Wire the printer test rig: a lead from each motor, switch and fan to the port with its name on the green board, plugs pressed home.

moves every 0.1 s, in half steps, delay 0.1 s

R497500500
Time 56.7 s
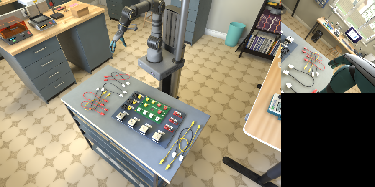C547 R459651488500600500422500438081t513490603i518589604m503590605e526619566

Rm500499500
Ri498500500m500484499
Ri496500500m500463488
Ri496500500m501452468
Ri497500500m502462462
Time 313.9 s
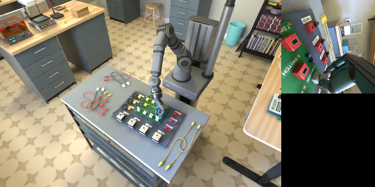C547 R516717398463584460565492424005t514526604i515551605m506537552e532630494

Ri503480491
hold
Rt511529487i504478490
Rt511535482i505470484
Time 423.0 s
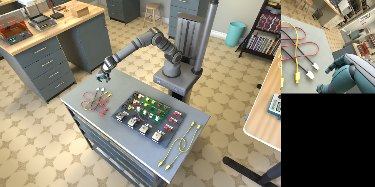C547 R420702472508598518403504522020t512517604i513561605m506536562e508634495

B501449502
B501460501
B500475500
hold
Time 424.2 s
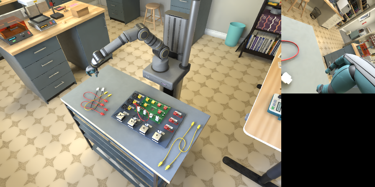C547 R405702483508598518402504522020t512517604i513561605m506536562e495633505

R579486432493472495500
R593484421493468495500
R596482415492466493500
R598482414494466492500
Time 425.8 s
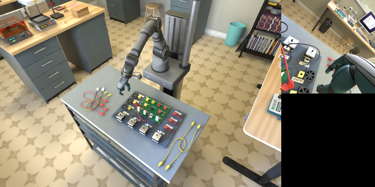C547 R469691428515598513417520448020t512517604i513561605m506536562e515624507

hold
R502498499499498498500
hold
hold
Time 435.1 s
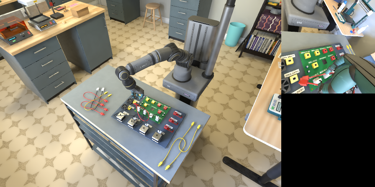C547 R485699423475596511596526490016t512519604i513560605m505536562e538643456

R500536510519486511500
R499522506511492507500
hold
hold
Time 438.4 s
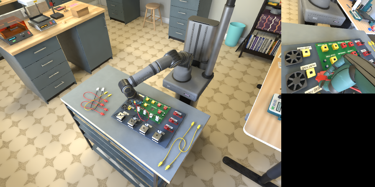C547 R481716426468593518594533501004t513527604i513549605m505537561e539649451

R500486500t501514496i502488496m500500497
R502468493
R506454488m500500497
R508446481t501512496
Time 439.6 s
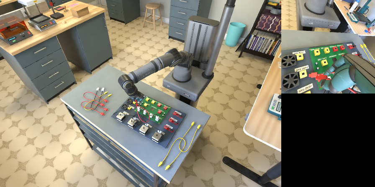C547 R483705422468593518594533501003t513528604i514550605m505537554e539648451

R506484482489498496500t502519493i503481492
R515466465477496493500i503480491
R526452449467496491500
R531446437458496490500
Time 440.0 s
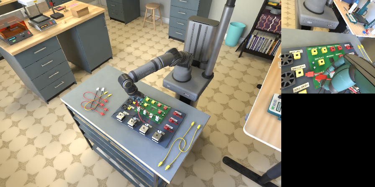C547 R484703419469594513595531500003t512528604i515550605m505538553e539647452

R533446430456496489500
R533450430454498488500t503520492
R533454430453498489500
R533450438453500489500
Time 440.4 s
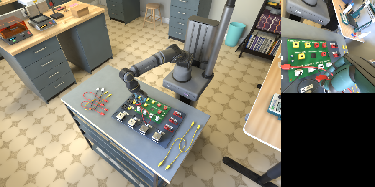C547 R490693406475596487597524495003t513528604i513549605m505538552e540643455

R533440448453500489500
R533426461454502491500
R533414471454504491500
R534402475454506491500
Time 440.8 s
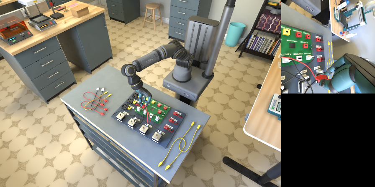C547 R497683395481590461598516489002t513528604i513549605m505538552e543637459

R535396477453508489500
R537390476456508489500
R537386473458510490500
R539382472461512490500
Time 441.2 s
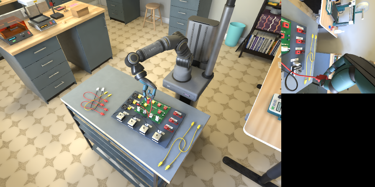C547 R503665390484577438598506481002t513529604i513549605m505538552e548630467

R542382469464514487500
R541384465467514488500
R542390456470514488500
R542406438474514487500
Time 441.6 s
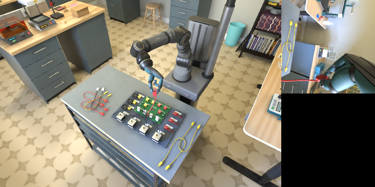C547 R510643384483563424596494474002t513529604i513549605m505538552e552626473

R543424417476516486500
R545438400479516486500
R543444394482516487500
R539454408486512488500
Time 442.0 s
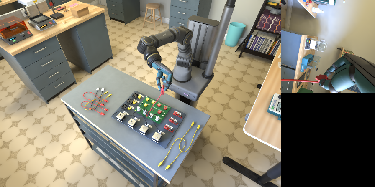C547 R518628371480552417593482466002t513528604i513549605m505538552e554626471

R529464428488510492500
R516478456491506495500
R508488478
hold
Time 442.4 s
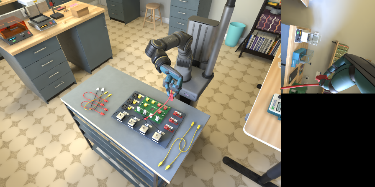C547 R524621357478548415589474462002t513528604i513549605m505538552e554630464

hold
hold
hold
hold
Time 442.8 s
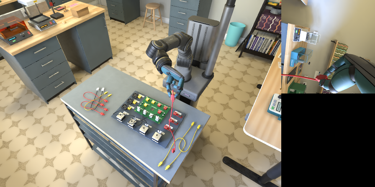C547 R525621356478547415589474462002t513528604i513549605m505538552e554630464

hold
hold
hold
hold
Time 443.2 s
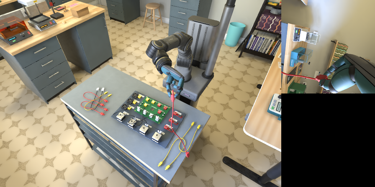C547 R525621356478547415589474462002t513528604i513549605m505538552e554630464

hold
hold
hold
hold
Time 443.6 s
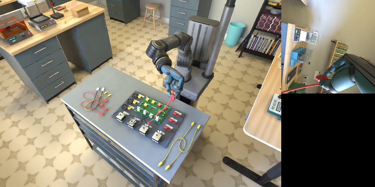C547 R525621356478547415589474462002t513528604i513549605m505538552e554630464

hold
hold
hold
hold
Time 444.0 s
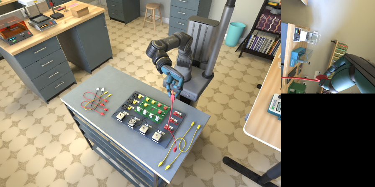C547 R525621356478547415589474462002t513528604i513549605m505538552e554630464

hold
hold
hold
hold
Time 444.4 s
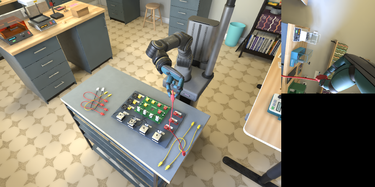C547 R525621356478547415589474462002t513528604i513549605m505538552e554630464

hold
hold
hold
hold
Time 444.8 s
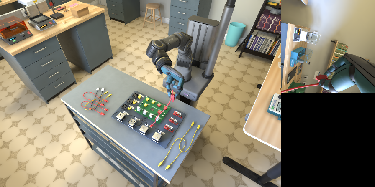C547 R525621356478547415589474462002t513528604i513549605m505538552e554630464

hold
hold
hold
hold
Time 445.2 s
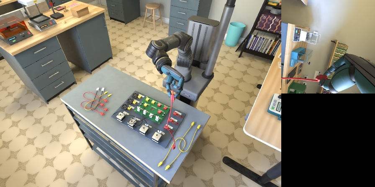C547 R525621356478547415589474462002t513528604i513549605m505538552e554630464

hold
hold
hold
hold
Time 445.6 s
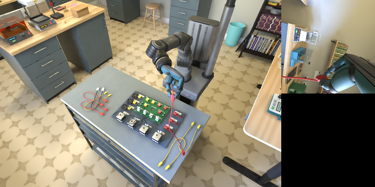C547 R525621356478547415589474462002t513529604i513549605m505538552e554630464

hold
hold
hold
hold
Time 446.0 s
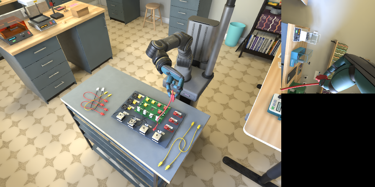C547 R525621356478547415589474462002t513529604i513549605m505538552e554630464

hold
hold
hold
hold
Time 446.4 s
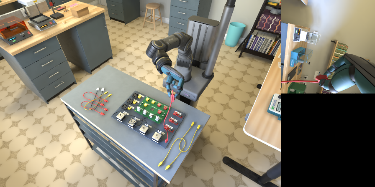C547 R525621356478547415589474462002t513529604i513549605m505538552e554630464

hold
hold
Ri503481492
hold
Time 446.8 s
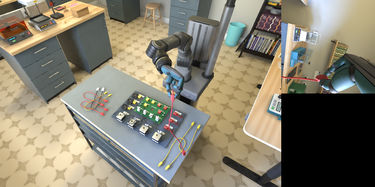C547 R525621356478547415589474462002t513529604i513549605m505538552e554630464

hold
hold
Rt507518493i495481491
hold
